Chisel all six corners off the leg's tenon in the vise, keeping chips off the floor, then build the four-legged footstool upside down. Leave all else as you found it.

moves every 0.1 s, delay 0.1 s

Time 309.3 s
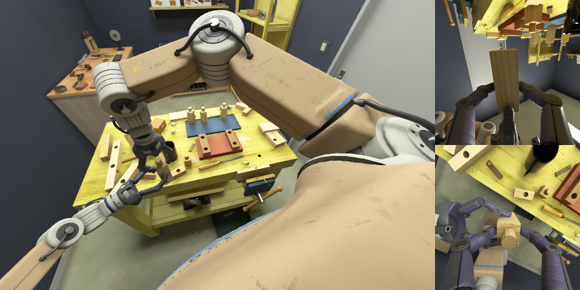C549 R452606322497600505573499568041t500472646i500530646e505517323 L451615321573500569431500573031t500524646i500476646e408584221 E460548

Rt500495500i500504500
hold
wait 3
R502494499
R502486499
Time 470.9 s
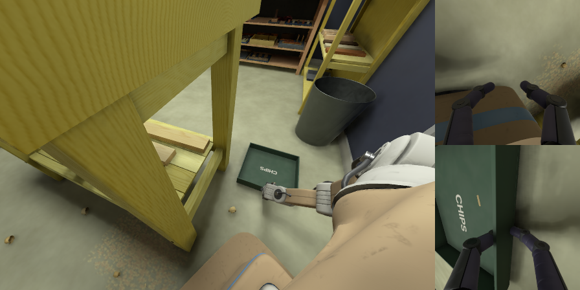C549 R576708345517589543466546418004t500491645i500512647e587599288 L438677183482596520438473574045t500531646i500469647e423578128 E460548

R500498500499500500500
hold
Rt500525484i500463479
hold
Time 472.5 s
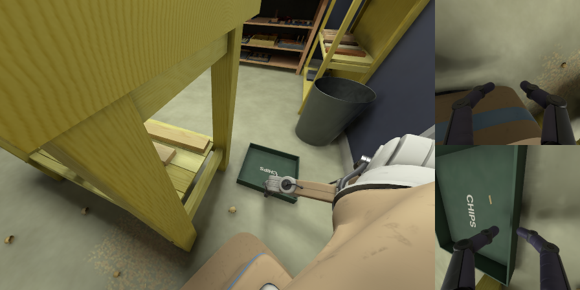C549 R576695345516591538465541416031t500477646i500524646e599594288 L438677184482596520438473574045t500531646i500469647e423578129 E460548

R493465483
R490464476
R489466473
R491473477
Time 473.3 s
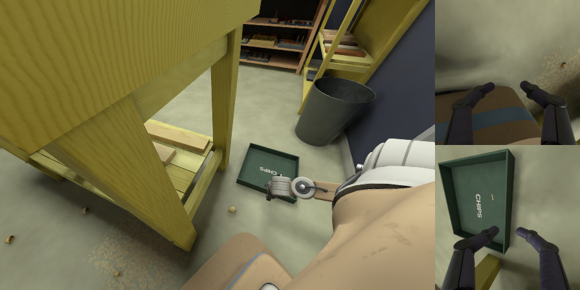C549 R571674331516591538465541416030t500477646i500523646e613585282 L438677184482596520438473574045t500531646i500469647e423578129 E460548

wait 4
R500500501
hold
R500499500
hold
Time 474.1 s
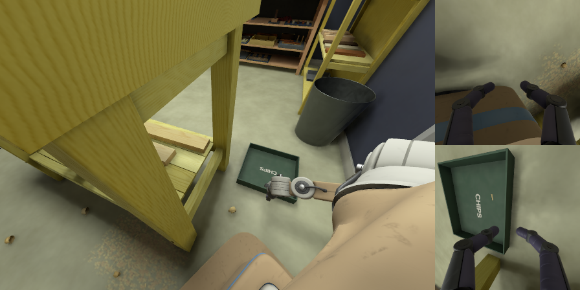C549 R570674331516591538465541416030t500477646i500523646e613585282 L438677184482596520438473574045t500531646i500469647e423578129 E460548

hold
hold
hold
hold
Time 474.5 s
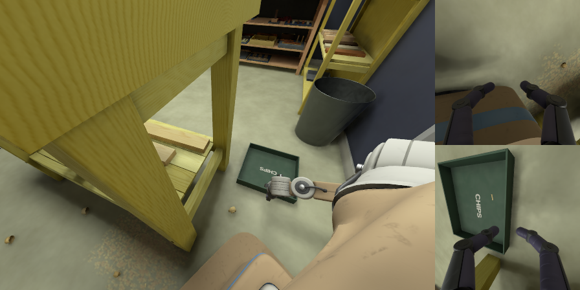C549 R570674331516591538465541416030t500477646i500523646e613585282 L438677184482596520438473574045t500531646i500469647e423578129 E460548

hold
hold
hold
hold
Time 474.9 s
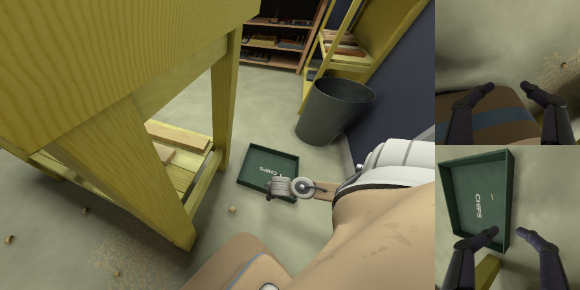C549 R570674331516591538465541416030t500477646i500523646e613585282 L438677184482596520438473574045t500531646i500469647e423578129 E460548

done
